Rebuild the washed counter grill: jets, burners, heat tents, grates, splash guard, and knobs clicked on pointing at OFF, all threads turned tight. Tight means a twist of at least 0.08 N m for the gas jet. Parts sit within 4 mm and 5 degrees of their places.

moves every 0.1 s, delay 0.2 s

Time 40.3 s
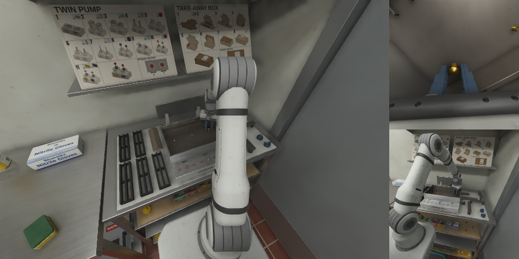C543 R523647406500600500400500495023e522533331

R500500499500439500500
R500500500500439500500
R500500500500438499500
R500499500500438499500
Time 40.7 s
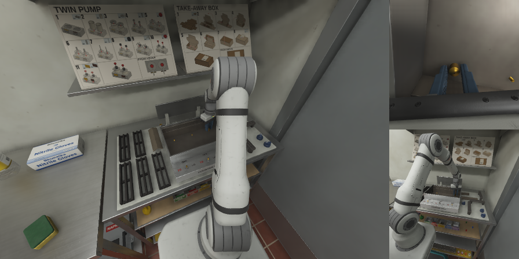C543 R523647406499600500437500422023e522533331

R500499500500438500500
R500500500499452500477
R501500500500474500500
R500500500
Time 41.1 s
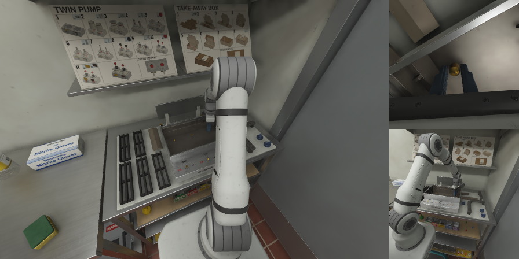C543 R523647406500600500512500401023e522534331

hold
hold
hold
R500499501500513500500
R500499501500535500500
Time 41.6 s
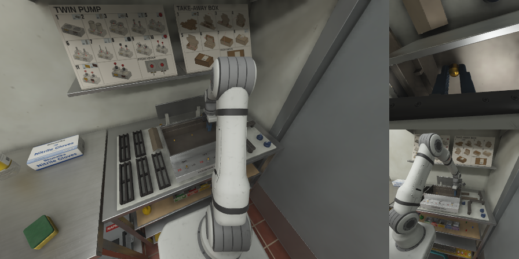C543 R523647406500600500519500402017e522534331

R500499501500554500500
R500500501500561500500
R500500501501562500500
R500499501501562500500
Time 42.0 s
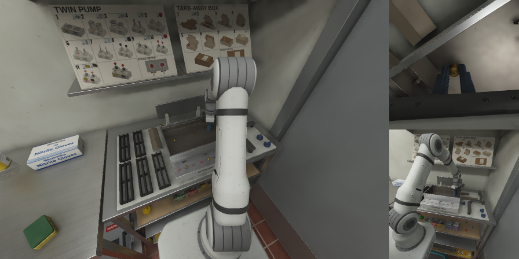C543 R523647406500600500470500405017e522534331

R500499501500563500500
R500499501500563500500
R500500501501562500500
R500500501501562500500
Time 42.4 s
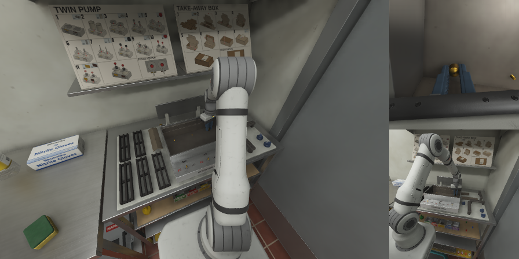C543 R523647405500600499408500460017e522534331

R500500501500562500500
R500499501500562500500
R500499501501562500500
R500499501501562499500
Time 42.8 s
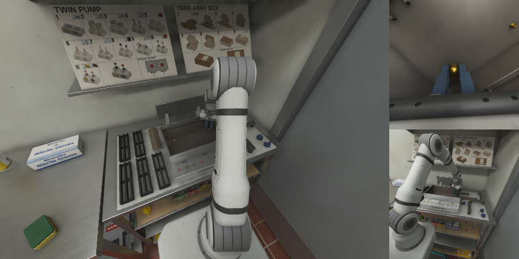C543 R523647406500600499409500542017e522534331

R500500501500562500500
R500500501500561500500
R500500501500561500500
R500499501501561500500
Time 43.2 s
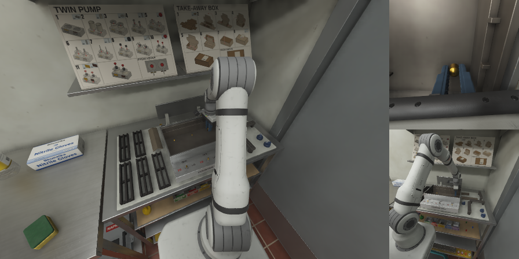C543 R523647406500600500472500596017e522534331

R500499501501562500500
R500499501500562500500
R500500501500562500500
R500500501501561499500
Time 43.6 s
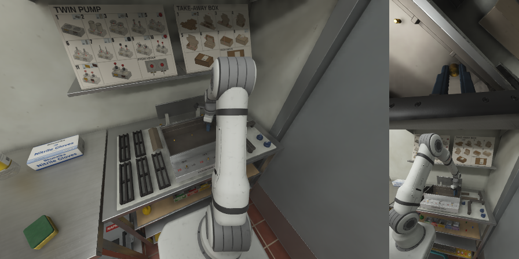C543 R523647406500600500553500585017e522534331

R500500501501549499500
R500499501500526500500
R500499501500508500500
hold
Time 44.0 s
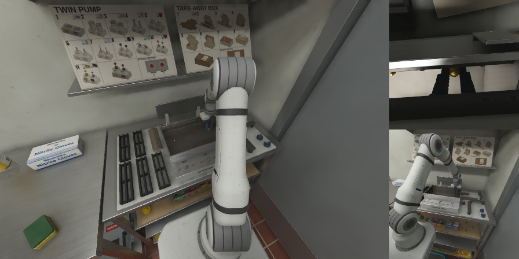C543 R523647406500600500596500527017e522534331

hold
R500499501501500500510
R500499501501500500506
hold
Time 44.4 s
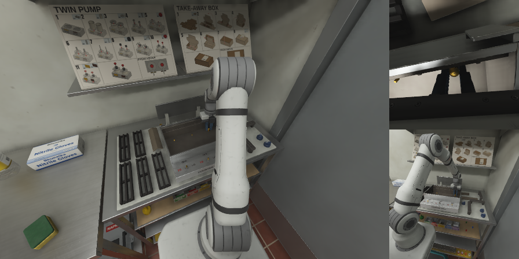C543 R523647406500600500597500524017e522534331

R500500500
R500500499500495500500
R500500499500476500500
R500500500500455500500
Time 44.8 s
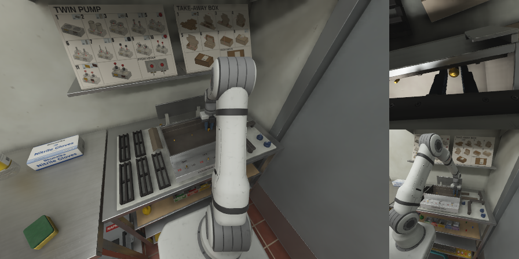C543 R523647406500600500597500526023e522534331

R500500500500442500500
R500500500500439500500
R500500500500438500500
R500500500500438500500
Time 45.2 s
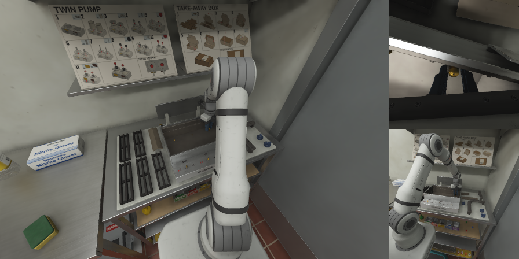C543 R523647406500600500557500582023e522534331

R501500500500438500500
R501499499500439500500
R500499499500439499500
R500499500500439499500
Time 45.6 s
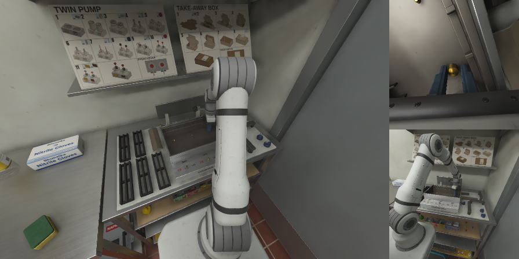C543 R524647406500600500476500597023e522534331

R499500500499438500500
R500500500499438500500
R500500500500439500500
R500500500500439500500
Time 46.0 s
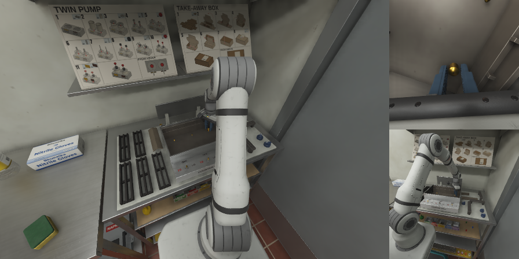C543 R523647406500600500411500546023e522534331

R500500500500439500500
R500500500500438500500
R500499500500438500500
R500499500500438500500
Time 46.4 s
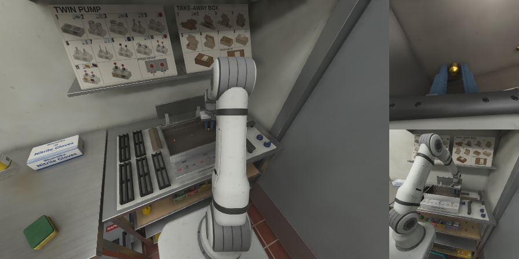C543 R523647406500600500407500464023e522534331

R500500500500439499500
R500500499500439499500
R500500499500439500500
R501499500499442500477
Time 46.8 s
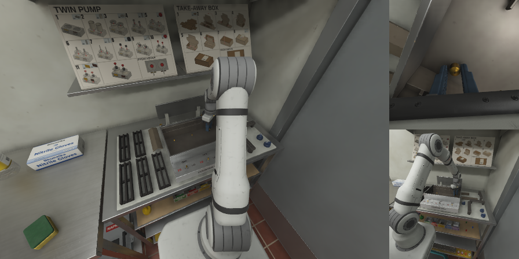C543 R523647406500600500465500406023e522533331

R501500500500462500500
R500500500500484500500
hold
R499500501500504500500
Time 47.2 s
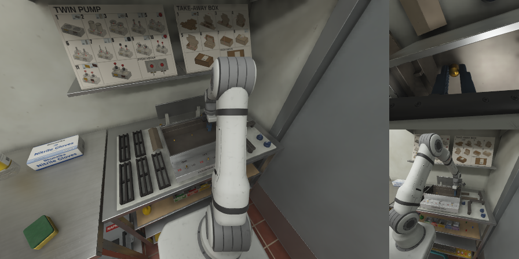C543 R524647406500600500519500402017e522533331

R499500501500524500500
R499500501500545500500
R499500501500559500500
R499500501500562500500
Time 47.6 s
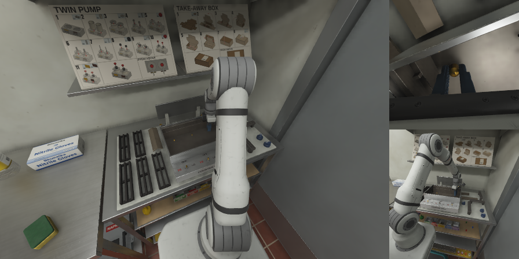C543 R524647406500600500490500400017e522534331

R499500501501563500500
R500500501501562500500
R500500501501562500500
R500500501500562500500
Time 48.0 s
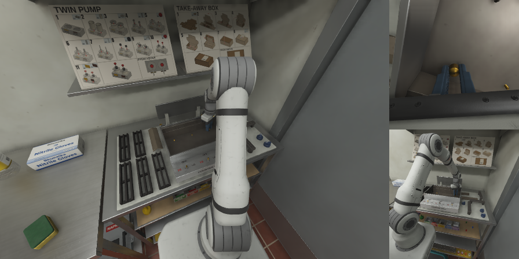C543 R523647405500600500419500441017e522533331

R500500502500563500500
R500500502501563500500
R500500502501563500500
R500500502501562499500
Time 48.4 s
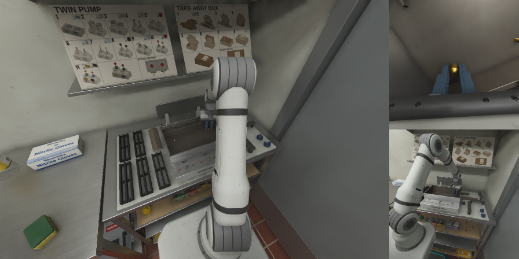C543 R523647405500600499402500522017e522534332

R501500502501562499500
R501500502501562500500
R501500501501563500500
R501500501501563500500
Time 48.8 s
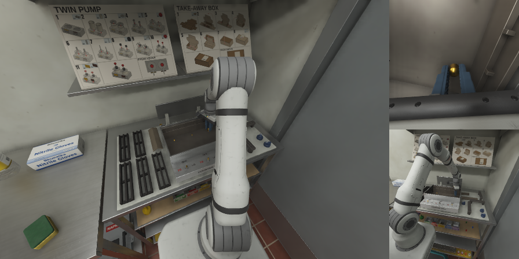C543 R523647406500600500451500587017e522534331

R501500501500562500500
R501500501500562500500
R501500501501562499500
R501500501501562499500
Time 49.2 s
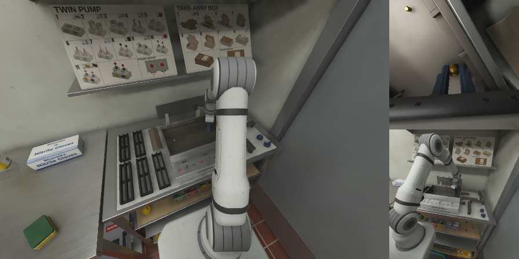C543 R523647406499600500533501594017e522534331

R501500500501562500500
R501500500501558500500
R501500500500538500500
R501500500500516499500
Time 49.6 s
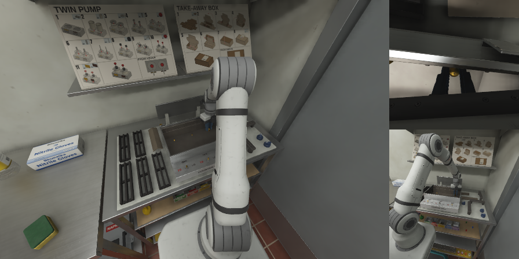C543 R523647406499600500593500538017e522534331

hold
hold
R500500500500500500500
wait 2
R500500500500500500510
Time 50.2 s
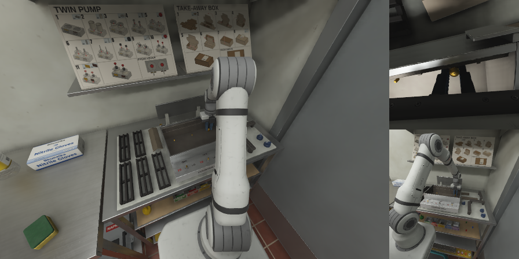C543 R523647406500600500597500524017e522534331

R500500500500500500506
hold
hold
R500500500500487500500
R500500500500465500500
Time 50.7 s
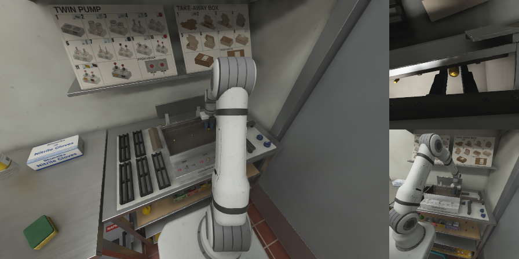C543 R523647406500600500597500524023e522534331

R500500500500447500500
R500499500500440500500
R500499500500438500500
R500499500500438500500
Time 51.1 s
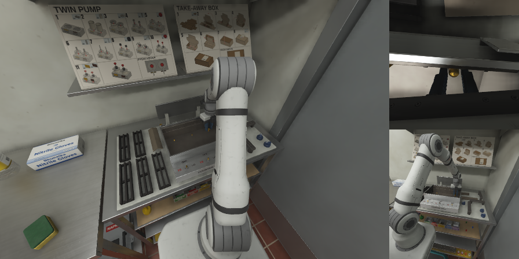C543 R523647406500600500573500568023e522534331

R501500500500438500500
R501500499500439500500
R500500499500439500500
R500500500500439500500
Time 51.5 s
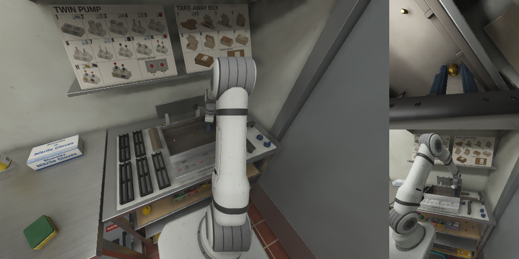C543 R524647406500600500497500600023e522534331

R500500500500438500500
R500500500500438499500
R500499500500439499500
R500499500499439500500
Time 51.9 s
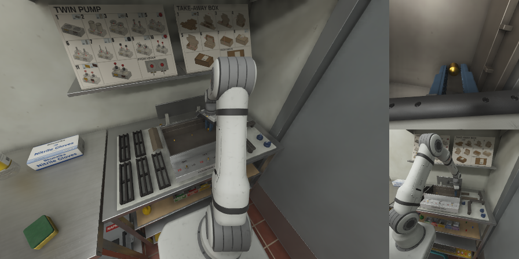C543 R524647406499600500423499564023e522533331

R500500500499439500500
R500500500500438500500
R500500500500438500500
R500499500500438500500
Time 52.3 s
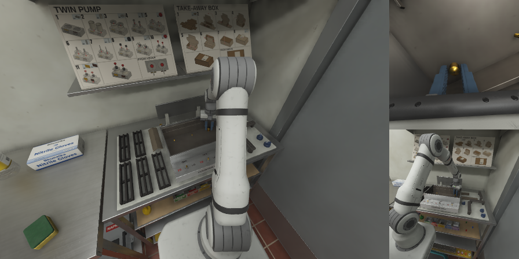C543 R523647406500600500401500485023e522534331

R500500500500439500500
R500500499500439500500
R500500499500439500500
R500500500500438500500
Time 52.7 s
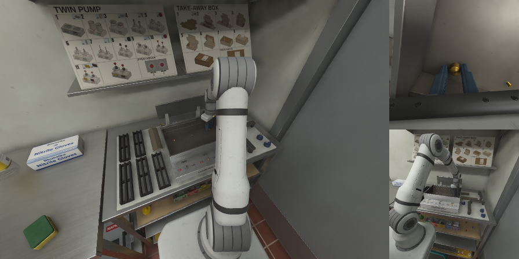C543 R523647406500600500446500416023e522534331

R500499500500451500477
R500499500500474500500
hold
hold
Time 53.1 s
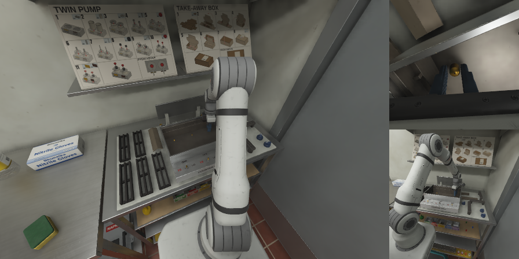C543 R523647406500600500517500401022e522534331

hold
hold
R500500501500512500500
R500500501500535500500
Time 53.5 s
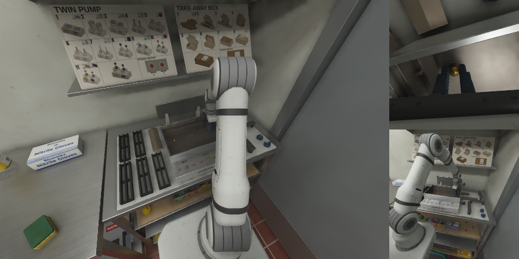C543 R523647406500600500519500402017e522534331

R500500501500554500500
R500500501500561500500
R500500501500562499500
R500500501500562499500
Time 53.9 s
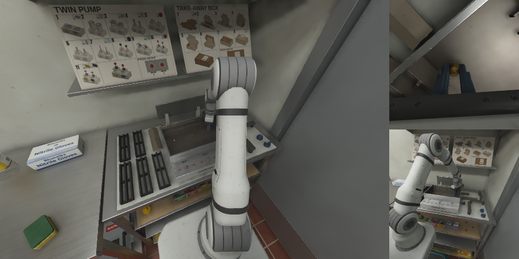C543 R523647406499600500460500408017e522534331

R500500501501563500500
R500500501501563500500
R500500501501562500500
R500500501500562500500
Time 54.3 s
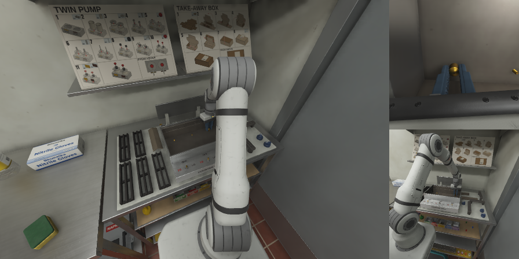C543 R523647406500600500405500470017e522534331

R500500501500562500500
R500500501501562500500
R500500501501562499500
R500500501500562500500
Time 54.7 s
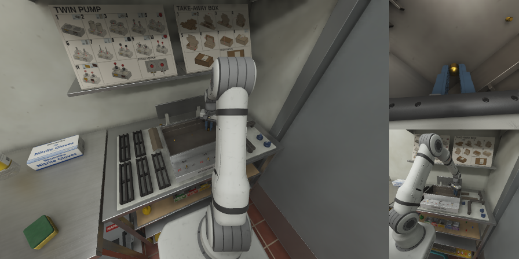C543 R523647406500600500414500551017e522534331

R500500501500562500500
R500500501500562500500
R500500501501562500500
R500500501501561500500
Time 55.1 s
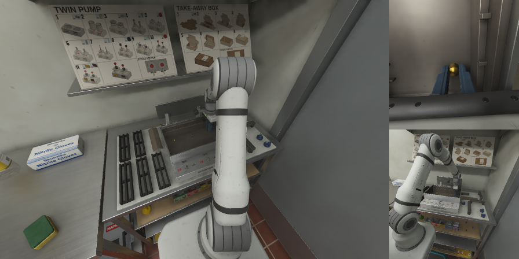C543 R523647406500600500472500596017e522534331

R501500501500561500500
R501500501500562500500
R500500501500562499500
R500500501501562499500
